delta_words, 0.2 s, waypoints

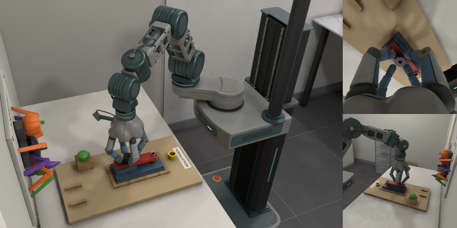R -113 839 884, 0 100 0, 88 0 47, 37, tips 0 -28 158, 28 0 158, 0 28 158, -28 0 157. Base. Camera 939, 2 60 80, 100 -3 0

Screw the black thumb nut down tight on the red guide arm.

R right 0 ccw 18 close 1t500501500i499500500m500500499r500500500
